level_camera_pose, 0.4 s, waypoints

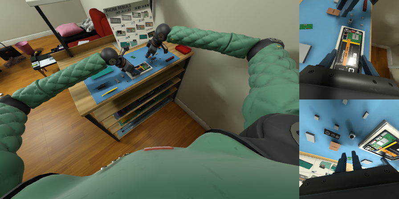R -16 444 698, -45 85 28, -22 19 -96, 17. L -99 467 565, 53 74 42, 62 0 -78, 75. Base. Camera 506, 0 83 55, 100 0 0
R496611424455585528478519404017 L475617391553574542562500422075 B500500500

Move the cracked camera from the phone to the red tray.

R492611416479598506534513407017 L475619391553574542562500422070 B500500499
